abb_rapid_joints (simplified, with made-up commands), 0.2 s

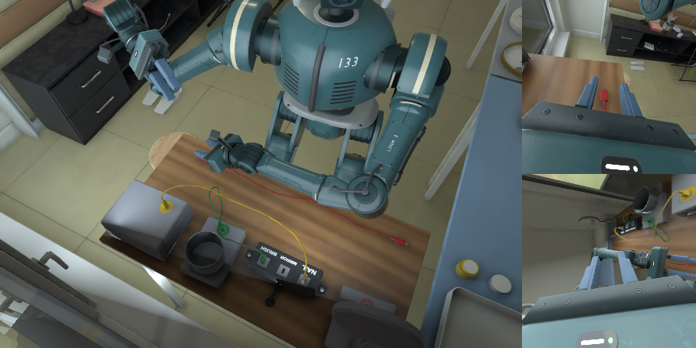R joints 16 50 45 130 -62 98 59, 309 -286 352, 45 79 -42, 10 -51 -85, 32. L joints 68 -4 -101 93 -101 21 -13, 252 -282 69, -23 -85 -47, -97 26 0, 39. Torso joints 340. Base. Camera 797 154 936, -50 -24 -83, -38 92 -3
T_ROB_R: MoveAbsJ [15.7,50.2,44.5,129.8,-61.8,98.4,58.9], v10, fine, tool0;
T_ROB_R: g_MoveTo 31.7;
T_ROB_L: MoveAbsJ [67.8,-3.6,-101.1,92.9,-101.0,20.6,-13.1], v10, fine, tool0;
T_ROB_L: g_MoveTo 38.7;
Set_torso [340.0];
Set_base [0.0,0.0,0.0];

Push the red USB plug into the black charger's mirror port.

T_ROB_L: MoveAbsJ [64.0,-3.4,-100.1,94.2,-117.4,22.2,0.5], v80, fine, tool0;
T_ROB_L: g_MoveTo 26.7;
Set_base [0.1,0.0,0.0];
